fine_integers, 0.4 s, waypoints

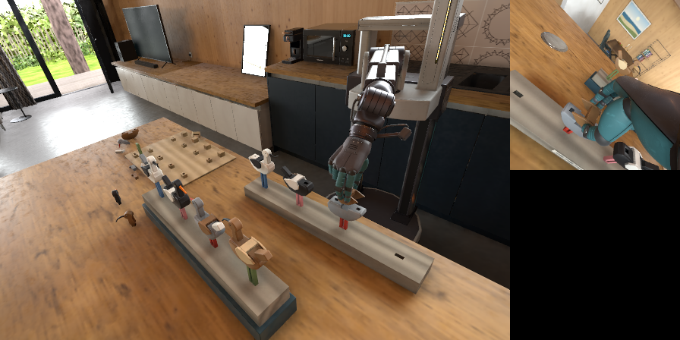R 835 222 1084, 13 -3 -99, 99 0 13, 35, tips 15 20 122, 24 71 123, 6 70 123, -8 29 63, -17 31 56. Base. Camera 1377 452 1541, -59 -60 -54, -66 74 -11
83510,22178,108393,21488,21350,1048,3514,1545,2029,12190,2377,7103,12311,643,6984,12287,-823,2881,6348,-1727,3138,5587,0,0,0

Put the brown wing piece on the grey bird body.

83612,22374,107629,21675,21517,1047,2047,1619,3103,11981,2314,6632,12219,598,6432,12107,-823,2868,6269,-1666,3138,5664,-14,28,0
